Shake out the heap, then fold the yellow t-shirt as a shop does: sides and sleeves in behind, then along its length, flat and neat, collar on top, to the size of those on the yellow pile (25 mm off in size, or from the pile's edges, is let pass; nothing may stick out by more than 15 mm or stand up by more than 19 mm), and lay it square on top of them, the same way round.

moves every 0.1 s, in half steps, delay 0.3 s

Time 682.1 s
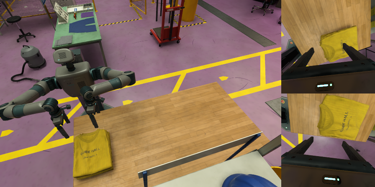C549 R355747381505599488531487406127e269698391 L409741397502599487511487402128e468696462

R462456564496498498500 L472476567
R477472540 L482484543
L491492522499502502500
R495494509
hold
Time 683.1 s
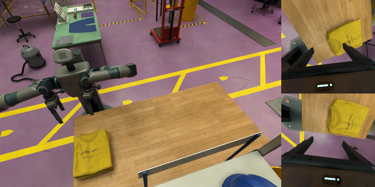C549 R344734399506598483532482407127e259688397 L401734417501598482504482402128e470687472

R532564433505502503500
R538576423507502504497
R540580419507502504500
R541582417506502501497
R542582418506502501500
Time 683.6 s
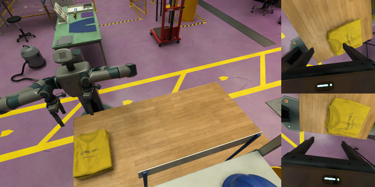C549 R347739394505599485531484406121e262692395 L400734417500598482504482402128e470687472

R541582417506502501497e546554477
R541582417505502503500
R541582417505502503497
R541582417505502503500
R542586420505502503497
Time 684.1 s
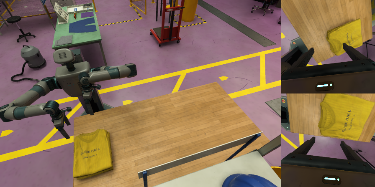C549 R355755378503600491530491405112e270704389 L400734417501598482504482402128e470687472

R539590425506502501500
R536596431506502501497
R532596438506502501500
R527586449504500500497
R522570462504500502500
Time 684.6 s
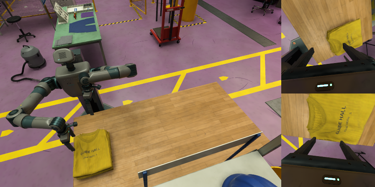C549 R363770363501600496529496404106e281714386 L401734417501598482504482402128e470687472

R515544476502500501497
hold
R502506496498500499497
hold
R497498501498500499497
